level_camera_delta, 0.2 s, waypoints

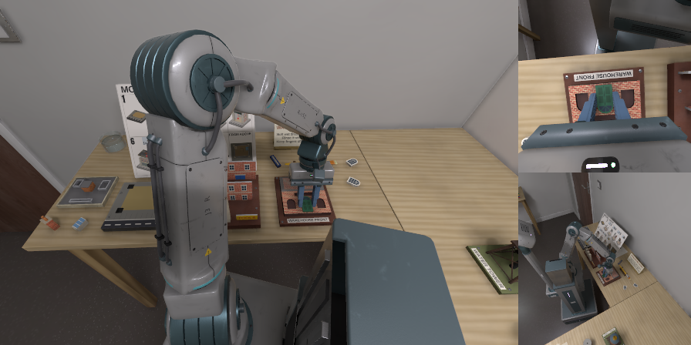R 139 527 389, 1 97 -26, -100 0 -4, 29. Base. Head -76 46. Camera 570, 0 72 69, 100 0 0

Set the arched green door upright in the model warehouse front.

R500502500500500500506 B500500500
